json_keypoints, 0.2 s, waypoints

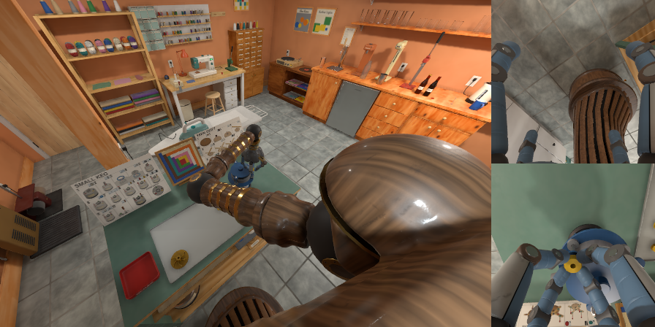R 645 -498 1014, 0 0 -100, 72 69 0, 22, tips 0 -21 177, 21 0 177, 1 20 177, -20 0 177. L 49 563 866, 0 0 -100, 97 23 0, 195, tips 0 110 179, 110 0 179, 0 -110 179, -110 0 179. Base. Head -36 46. Camera 99 -46 1792, 56 -41 -72, -59 -81 0
{"right": {"points": [645.4, -497.9, 1133.5, 630.2, -512.5, 1013.6, 660.3, -483.7, 1013.5], "thumb": [0.0, -21.0, 177.5], "index": [20.9, -0.1, 177.0], "middle": [0.6, 20.2, 176.9], "ring": [-20.4, 0.2, 177.2]}, "left": {"points": [49.1, 562.9, 986.4, 154.3, 587.5, 866.8, -55.5, 538.9, 866.1], "thumb": [0.0, 109.7, 178.8], "index": [109.8, 0.0, 178.8], "middle": [0.0, -109.7, 178.9], "ring": [-109.8, 0.0, 178.8]}, "base": [0.0, 0.0, 0.000], "head": [-0.629, 0.800]}

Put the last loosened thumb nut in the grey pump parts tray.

{"right": {"points": [645.5, -498.0, 1135.7, 636.0, -507.2, 1015.7, 655.2, -488.9, 1015.7], "thumb": [0.0, -17.0, 175.5], "index": [13.9, -1.2, 174.0], "middle": [0.6, 14.2, 173.9], "ring": [-14.3, 1.2, 174.2]}, "left": {"points": [49.8, 563.8, 986.8, 154.5, 587.2, 866.4, -55.6, 539.8, 867.2]}, "base": [0.1, 0.1, 0.000]}
